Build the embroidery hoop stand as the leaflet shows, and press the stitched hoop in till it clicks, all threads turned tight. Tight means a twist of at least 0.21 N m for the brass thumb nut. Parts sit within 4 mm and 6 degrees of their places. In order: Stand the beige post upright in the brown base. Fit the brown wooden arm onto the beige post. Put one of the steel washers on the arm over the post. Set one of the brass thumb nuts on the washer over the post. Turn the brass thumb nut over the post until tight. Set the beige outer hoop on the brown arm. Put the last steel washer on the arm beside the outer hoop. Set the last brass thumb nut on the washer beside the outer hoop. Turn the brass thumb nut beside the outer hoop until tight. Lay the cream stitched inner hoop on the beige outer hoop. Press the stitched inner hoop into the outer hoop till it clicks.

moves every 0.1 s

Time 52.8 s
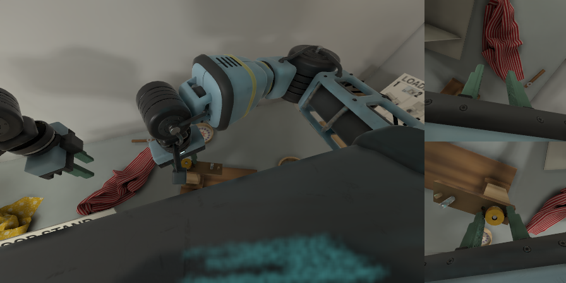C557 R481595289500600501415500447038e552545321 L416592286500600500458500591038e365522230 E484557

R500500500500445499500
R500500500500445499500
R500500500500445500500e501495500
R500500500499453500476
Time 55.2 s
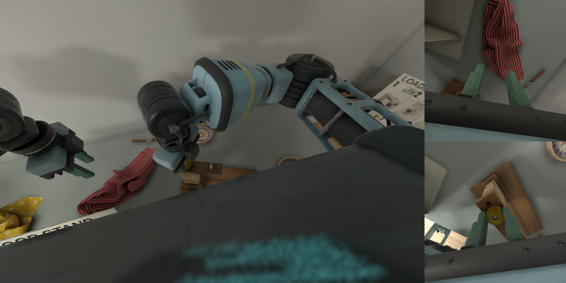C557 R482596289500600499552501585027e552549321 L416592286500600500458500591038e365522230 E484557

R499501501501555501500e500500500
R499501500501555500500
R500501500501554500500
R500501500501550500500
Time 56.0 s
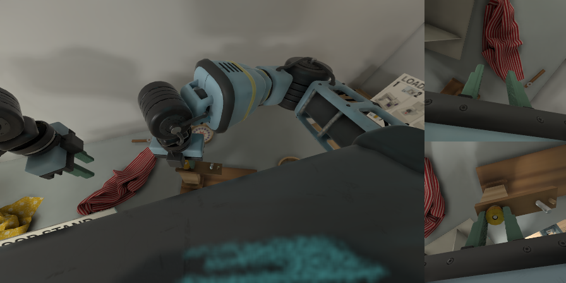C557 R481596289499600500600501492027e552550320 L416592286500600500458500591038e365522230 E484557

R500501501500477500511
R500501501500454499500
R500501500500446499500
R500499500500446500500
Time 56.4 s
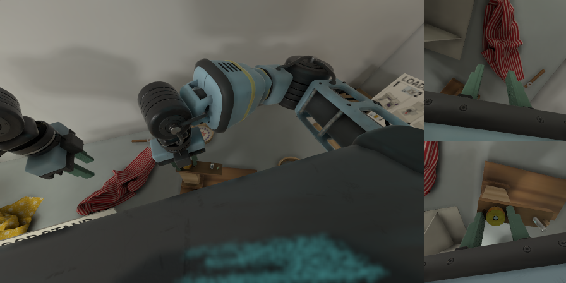C557 R481596289500600500590500543038e552550320 L416592286500600500458500591038e365522230 E484557

R500499500500445500500
R500500500500446499500
R500500500499446499500
R500500500499445499500
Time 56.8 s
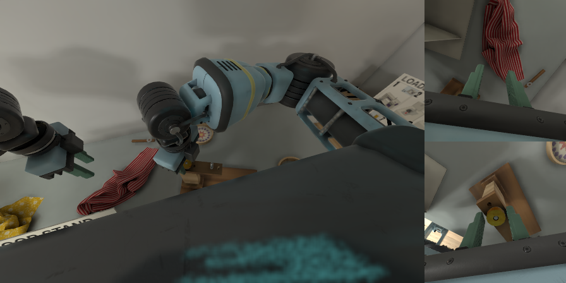C557 R481596289500600500531500595038e551548320 L416592286500600500458500591038e365522230 E484557

R500500500500445500500
R500500500500445500500
R500500500499445499500
R500500500499446499500
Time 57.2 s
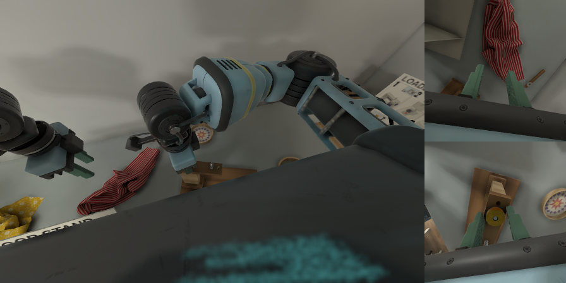C557 R481596289501600500451500587038e551547321 L416592286500600500458500591038e365522230 E484557

R500500500500446500500e500494501
R500500500500445500500
R500500500500445499500
R500500500500446499500
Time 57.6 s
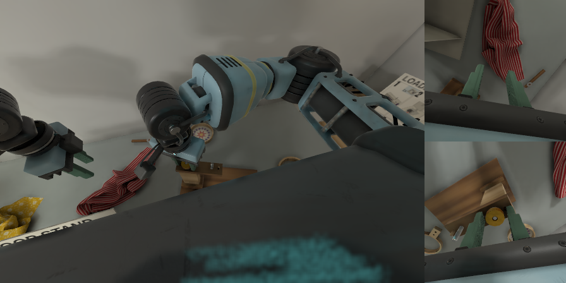C557 R482595289500600501403500524038e551545321 L416592286500600500458500591038e365522229 E484557

R500500500499446499500
R500500500499445499500
R500500500500445499500
R500500500500446500500
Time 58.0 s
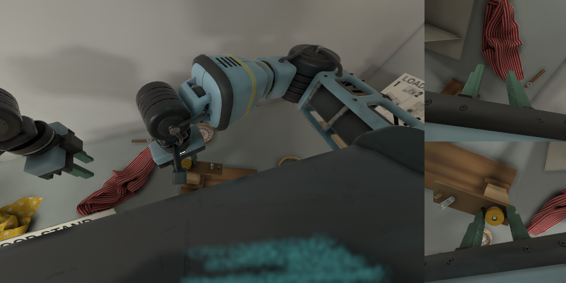C557 R482595289500600501416501446038e551545321 L416592286500600500458500591038e365522229 E484557

R500500500499446500500
R500500501499446499500
R500500500500446499500e500495500
R500500500500452500476
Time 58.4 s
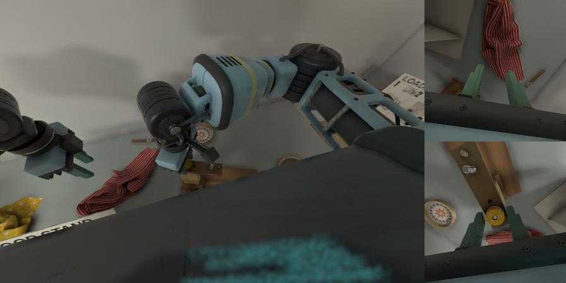C557 R482595289500600501481501402038e552544321 L416592286500600500458500591038e365522229 E484557

R500500500500490500500
R500501500500531500500
R500500500500551500500
R500500500500555500500
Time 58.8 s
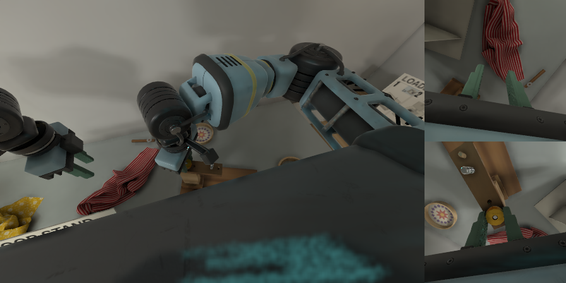C557 R482596289500600501458500409027e552544321 L416592286500600500458500591038e365522230 E484557

R500500500501555501500
R500500500501554501500
R500500500501555501500
R499500500501555501500
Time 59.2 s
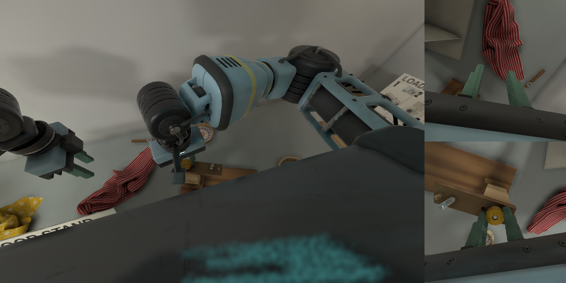C557 R482596289500600500405501468027e552545321 L416592286500600500458500591038e365522230 E484557

R499500500501555501500
R500500500501554501500e500499500
R500500501501554501500
R500500501501555501500
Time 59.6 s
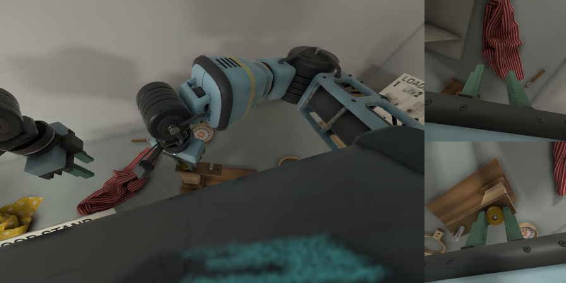C557 R482596289501600500412501547027e551546321 L416592286500600500458500591038e365522230 E484557

R499500500501555501500
R499500500501555501500
R499501500501554501500
R500501501501554501500
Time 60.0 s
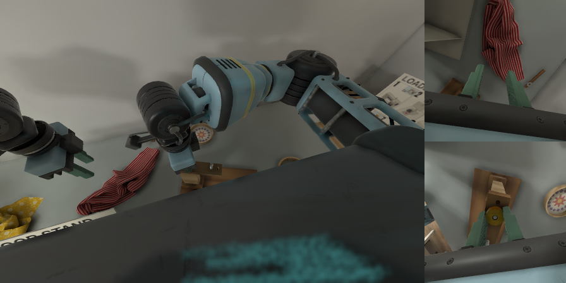C557 R482596289501600499474501597027e551547321 L416592286500600500458500591038e365522230 E484557

R500501501501554501500
R499501501501554501500
R499501500501555500500
R500501500501555500500
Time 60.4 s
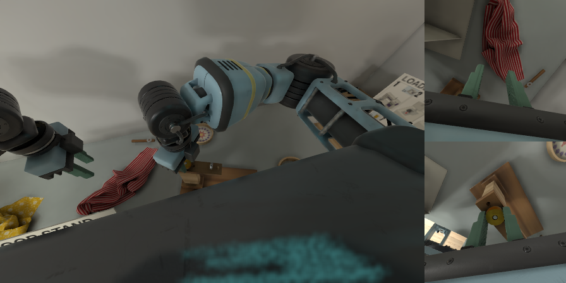C557 R481596289500600499552501585027e552549320 L416592286500600500458500591038e365522230 E484557

R500501500501555500500e500500500
R500501500501554500500
R500501500501554500500
R500501500501551500500
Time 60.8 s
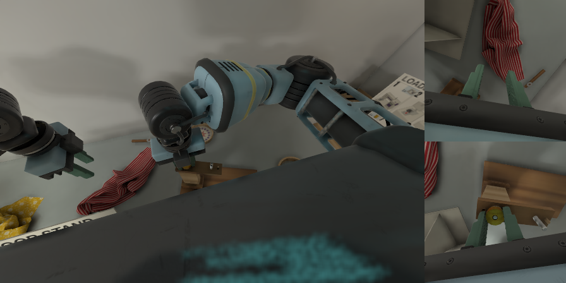C557 R481596289499600499598501520027e552550320 L416592286500600500458500591038e365522230 E484557

R500501501501532500500
hold
hold
hold
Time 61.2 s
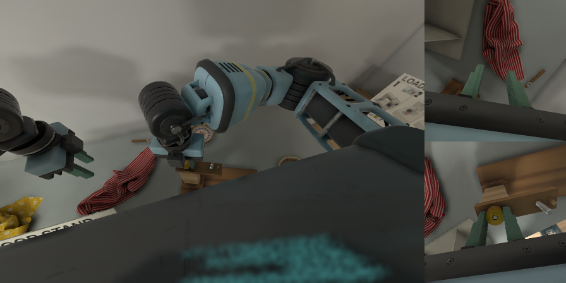C557 R481596289499600500600501492027e552551320 L416592286500600500458500591038e365522230 E484557

R500500500500478499511
R500500500500455499500
R500500500500446500500
R500500500500445500500
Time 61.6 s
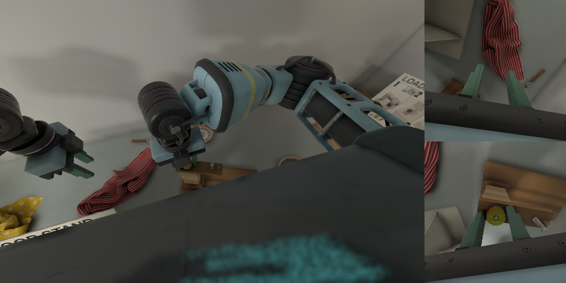C557 R482596289500600500590500543038e552550320 L416592286500600500458500591038e365522230 E484557

R500500500500446500500
R500500500500446499500
R500500500500445499500
R500500500499446500500
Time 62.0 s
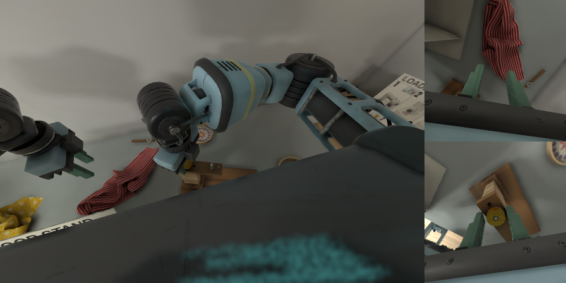C557 R481596289500600500530500595038e551548320 L416592286500600500458500591038e365522230 E484557

R500500500499446500500
R500500500500445499500e500493501
R500500500500445499500
R500500500499446499500
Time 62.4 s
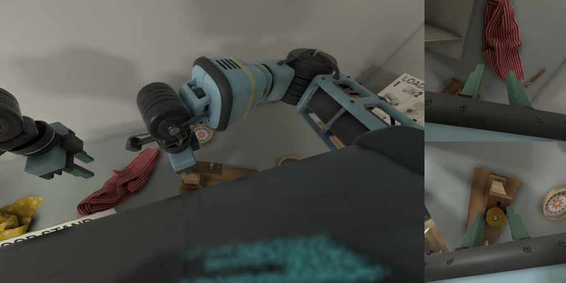C557 R481596289501600500451500587038e551546321 L416592286500600500458500591038e365522230 E484557

R500500500499446500500
R500500500500445500500
R500500500500445499500
R500500500500445499500
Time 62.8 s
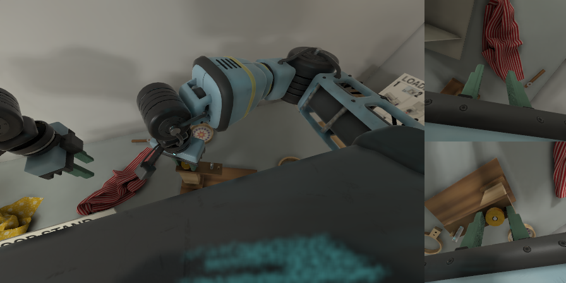C557 R481596289500600501403500525038e551546321 L416592286500600500458500591038e365522229 E484557

R500500500499446499500
R500500500499446499500
R500500500500445500500
R500500500500445500500
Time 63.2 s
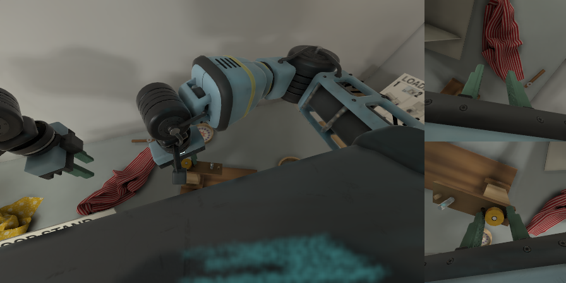C557 R481596289500600501416501446038e552545321 L416592286500600500458500591038e365522229 E484557

R500500500499446499500
R500500500499446499500e500495500
R500500500500446500500
R500500500500453500476
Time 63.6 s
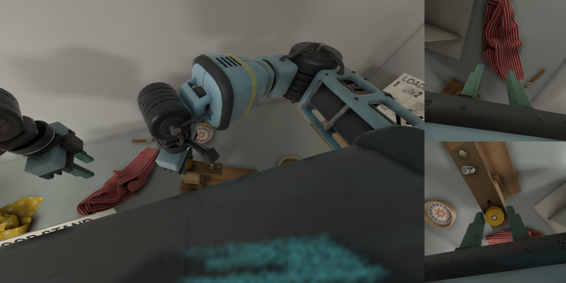C557 R482596289500600501481501402038e552544321 L416592286500600500458500591038e365522230 E484557

R500500500500490500500
R500500501500531500500
R500500500500551500500
R500500500501554500500
